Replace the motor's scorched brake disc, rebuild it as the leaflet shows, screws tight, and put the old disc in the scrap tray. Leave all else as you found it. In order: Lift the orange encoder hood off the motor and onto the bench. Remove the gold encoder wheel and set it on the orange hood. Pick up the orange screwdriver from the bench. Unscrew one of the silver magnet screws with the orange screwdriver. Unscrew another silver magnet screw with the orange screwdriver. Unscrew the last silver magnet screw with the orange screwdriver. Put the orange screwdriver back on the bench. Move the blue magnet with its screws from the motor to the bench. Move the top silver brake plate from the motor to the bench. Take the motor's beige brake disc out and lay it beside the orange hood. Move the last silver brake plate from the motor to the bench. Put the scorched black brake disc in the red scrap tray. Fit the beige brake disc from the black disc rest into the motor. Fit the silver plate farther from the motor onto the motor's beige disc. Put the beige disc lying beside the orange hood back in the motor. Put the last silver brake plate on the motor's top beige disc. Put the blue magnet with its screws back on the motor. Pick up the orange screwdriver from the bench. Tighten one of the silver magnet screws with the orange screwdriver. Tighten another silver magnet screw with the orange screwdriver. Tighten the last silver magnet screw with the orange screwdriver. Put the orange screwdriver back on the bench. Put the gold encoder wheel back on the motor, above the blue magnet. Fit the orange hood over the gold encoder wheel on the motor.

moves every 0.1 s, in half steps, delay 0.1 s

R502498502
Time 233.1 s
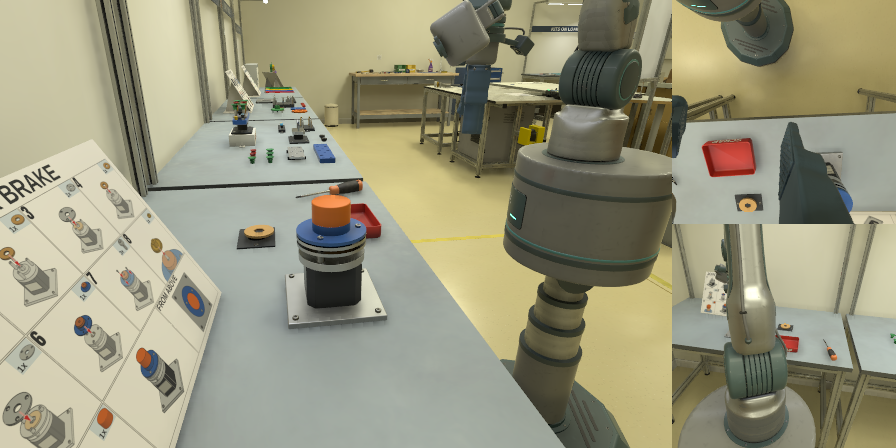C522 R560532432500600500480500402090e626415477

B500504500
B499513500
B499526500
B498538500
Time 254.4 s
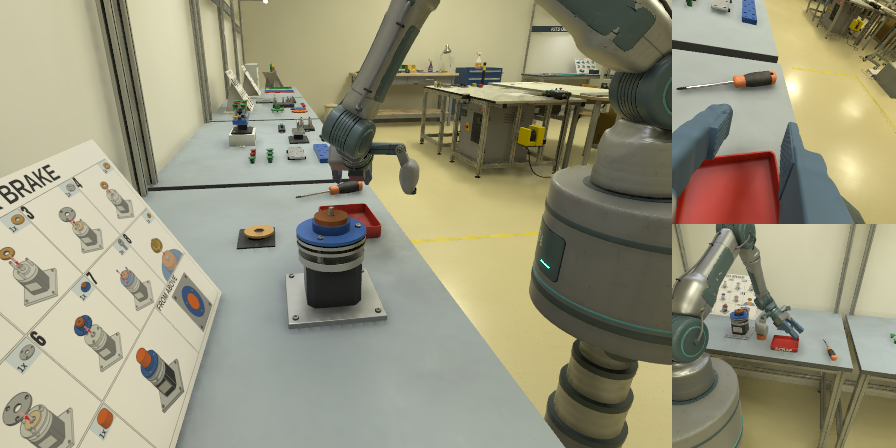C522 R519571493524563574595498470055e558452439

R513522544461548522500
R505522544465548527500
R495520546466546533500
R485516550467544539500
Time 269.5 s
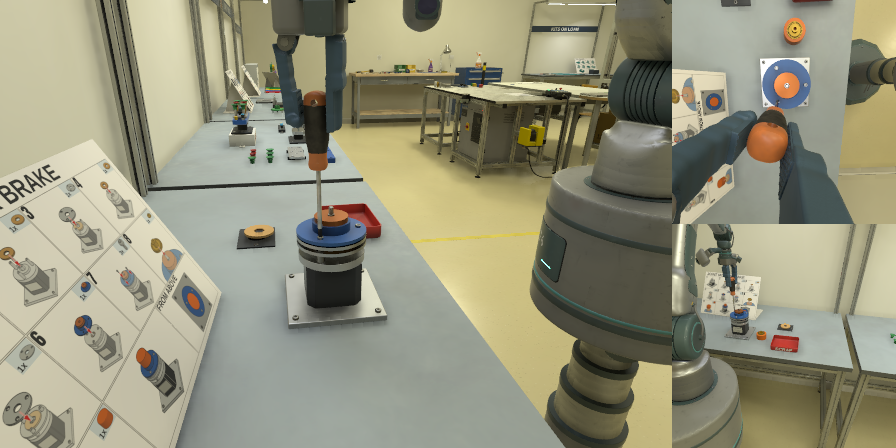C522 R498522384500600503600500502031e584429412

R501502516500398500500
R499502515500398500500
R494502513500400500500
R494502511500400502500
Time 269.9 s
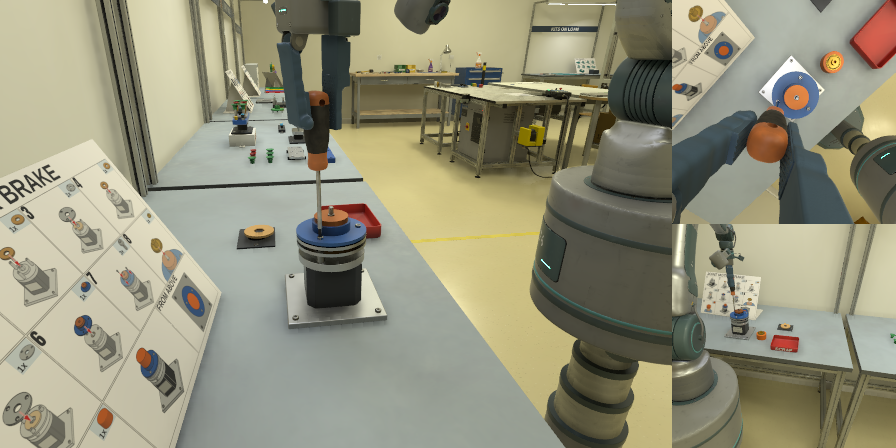C522 R497522387499600502570499571031e585428413

R492502510500398502500
R491502508500404502500
R495502505498442502500
R499502504498480502500
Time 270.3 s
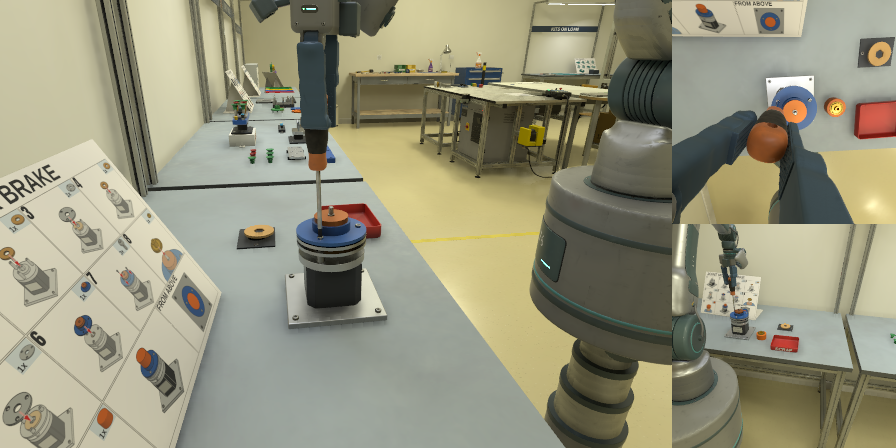C522 R495522389498600501506499600031e584429414

hold
hold
R502498500
R504494499500510502500
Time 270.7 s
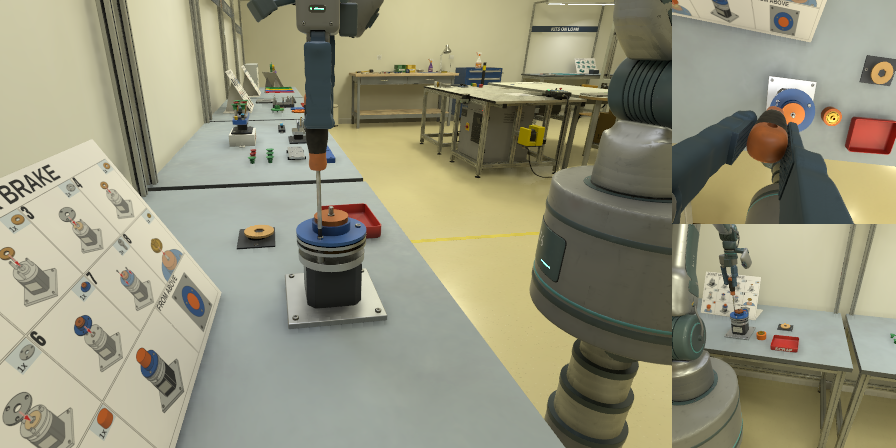C522 R495522389498600500503500600031e584429414

R509494496500550502500
R513494493500592502500
R515494491500612502500
R510494490498616502500
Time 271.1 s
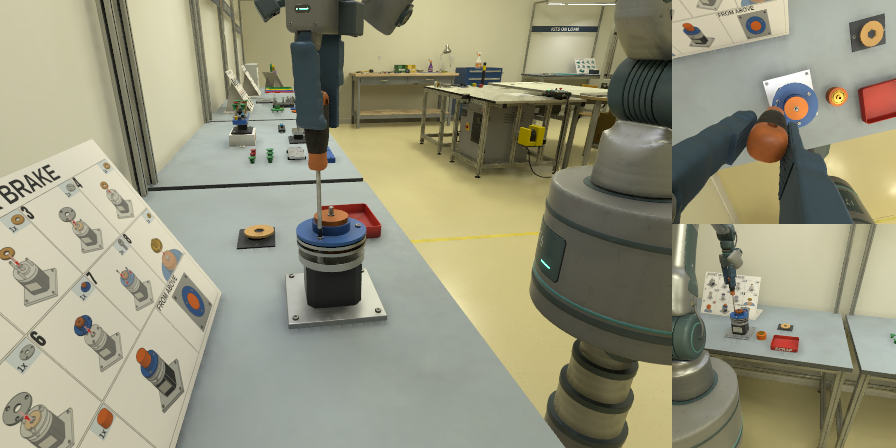C522 R497522387498600503558499582031e585428413

R508496488498616502500
R506498487500616500500
R501498485500616500500
R498496488498616502500
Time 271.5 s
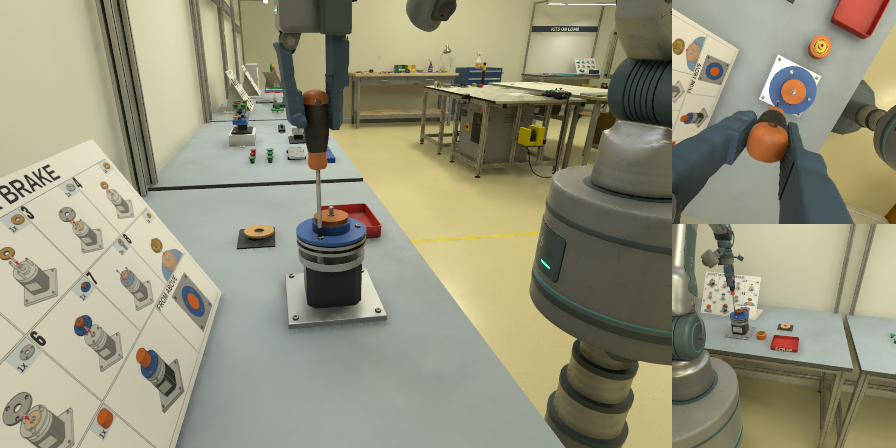C522 R498521384501600504600499507031e584429411

R496496491498616502500
R492496491498616502500
R490496492498614500500
R489498496500614500500
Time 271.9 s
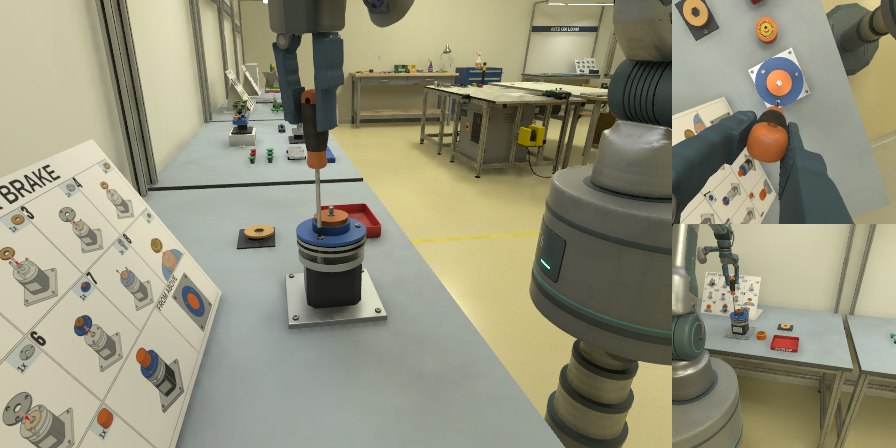C522 R496521382503600501569499427031e581431411

R488498500500616502500
R488496502500616502500
R489496506500616502500
R490496510500616502500
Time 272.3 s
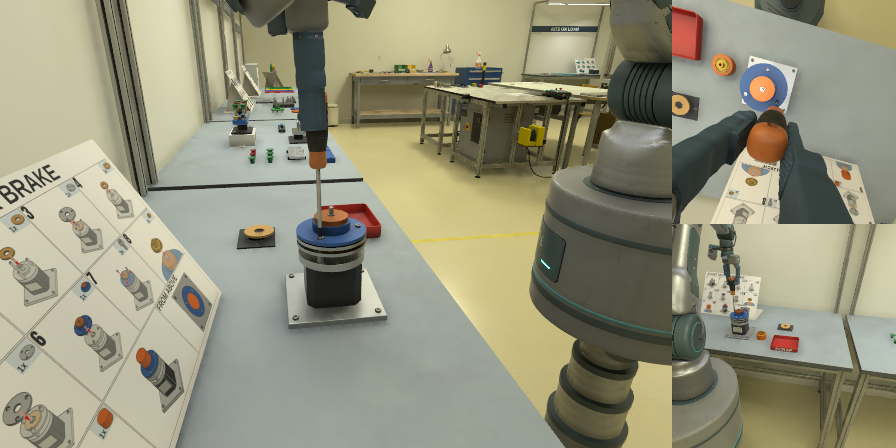C522 R492521382503600499487499401031e579433411

R492496512500616502500
R494496513502616502500
R497498515502616502500
R499498516502616502500
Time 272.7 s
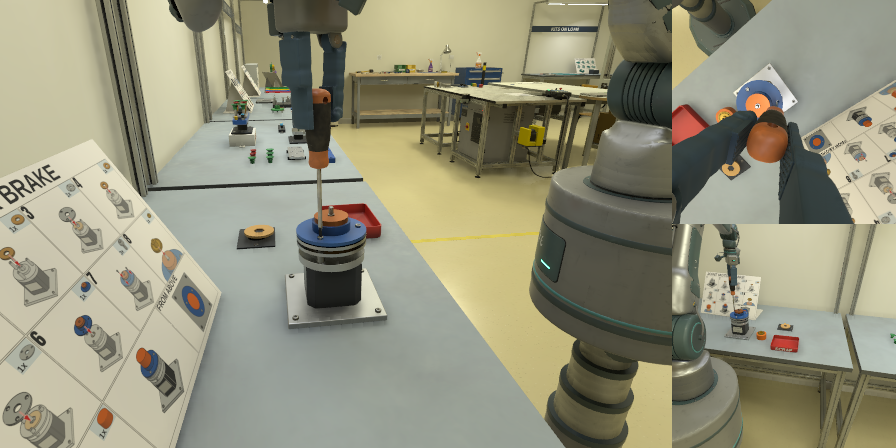C522 R490521385501600497415500448031e579433412

R503496516500616502500
R507496515500610502500
R506496511500586500500
R505498507502558500500
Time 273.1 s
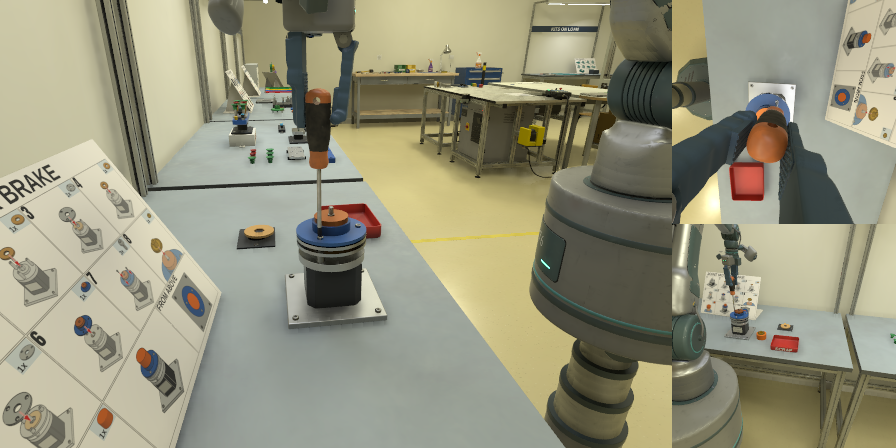C522 R491521387498600497403499524031e581431414

R503500506502530500500
R502504502500504500500
R500504500500470500500
R499500494500438500500
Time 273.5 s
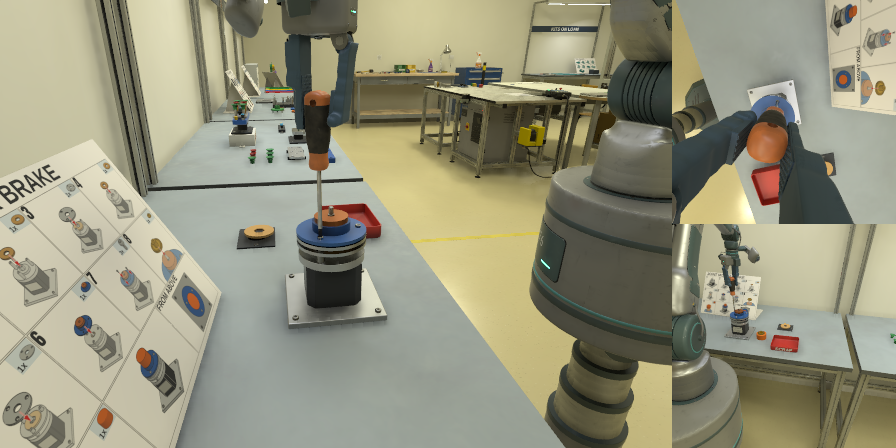C522 R491522388499600498404500527031e580431414

R498500490500410500500
R502500487498392500500
R504500487498386500500
R507500486498384500500
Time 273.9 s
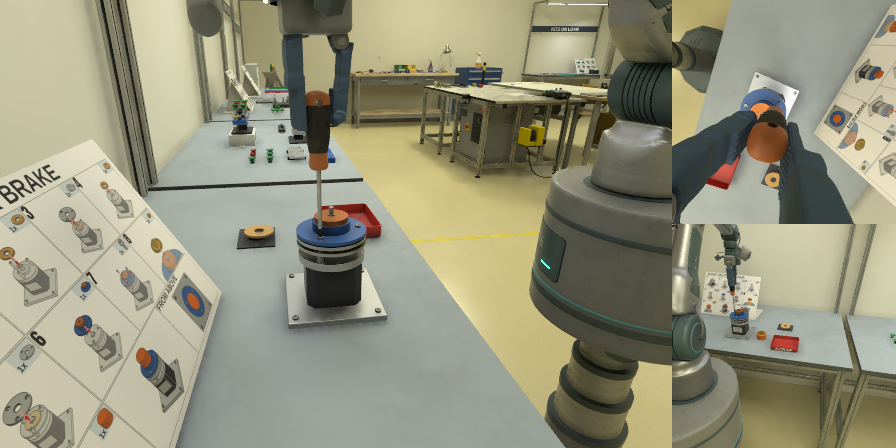C522 R490522385501600498411500454031e578433412

R510500488498384500500
R513500491498384500500
R515500495498384500500
R516500497498384500500
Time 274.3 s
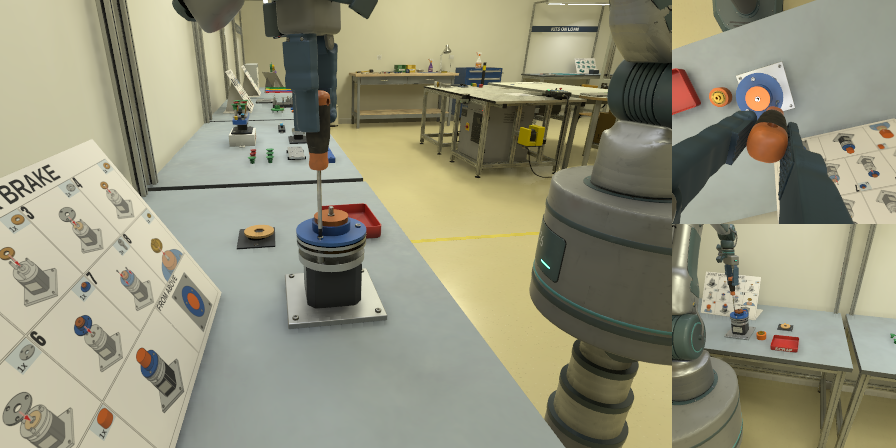C522 R492522382502600499478500402031e579433411

R516500499500384498500
R515500501500386500500
R515500505500386500500
R516500509500384500500
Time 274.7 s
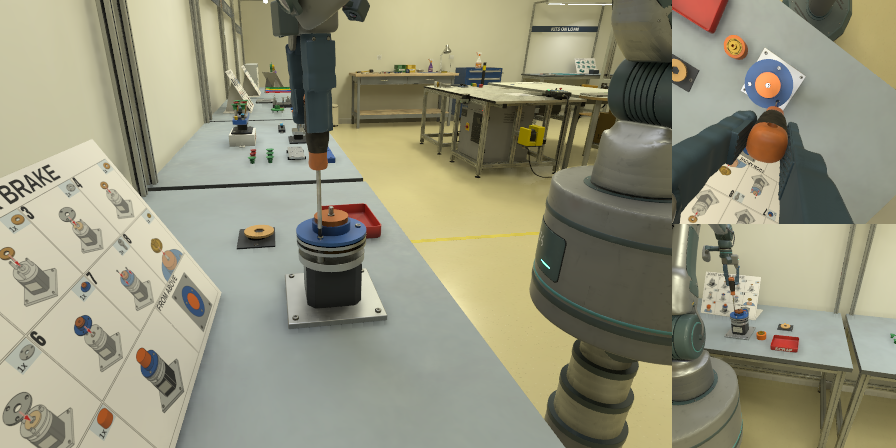C522 R495522382502600502560500420031e581432410

R514500511500384500500
R511500514500384500500
R509500517502384500500
R505500517502384500500
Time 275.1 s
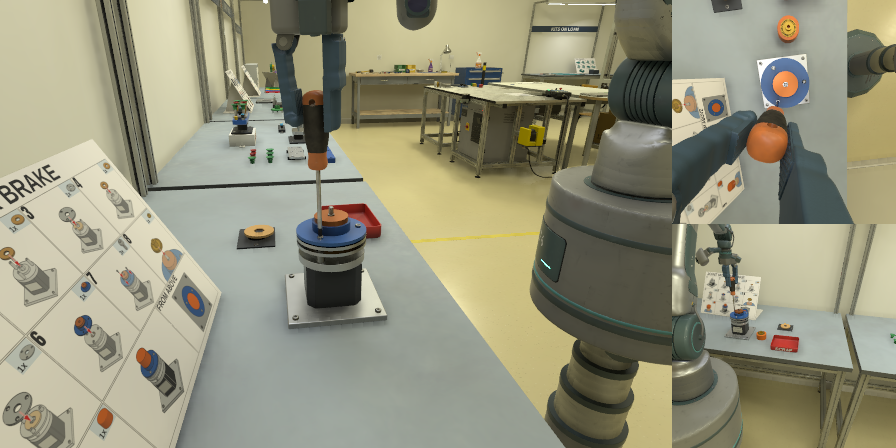C522 R498522384500600502600500494031e584429412

R502500518502384500500
R499500516500386502500
R497500515500386502500
R494500513500384502500
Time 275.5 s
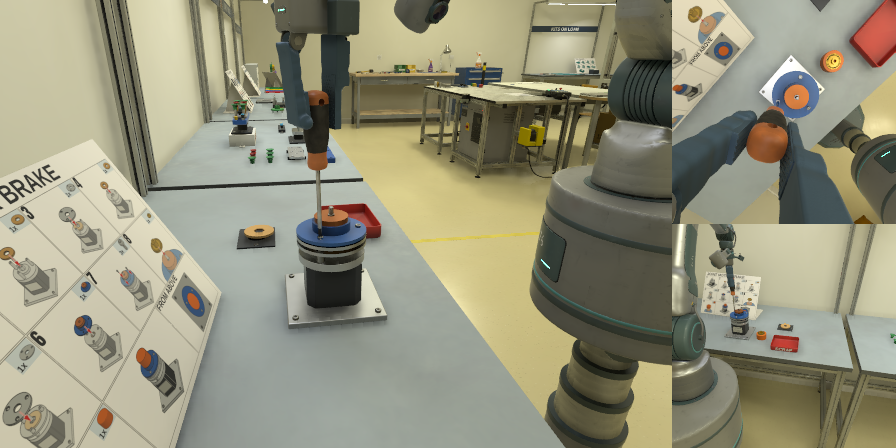C522 R497522387499600502569500572031e585428413

R490500512500384502500
R490500510501392504500
R495502505501432504500
R498502502501476504500
